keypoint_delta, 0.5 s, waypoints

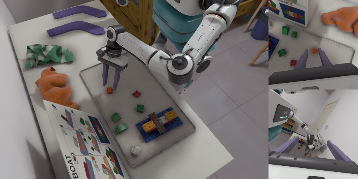R -134 418 910, 28 7 -96, -88 -38 -29, 128. L -114 754 554, -17 94 -30, -87 1 49, 46. Base. Camera 814, 0 82 57, 100 0 0

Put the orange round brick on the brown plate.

R500500500501500500501500500 L497505503497500500497500500 B500500500
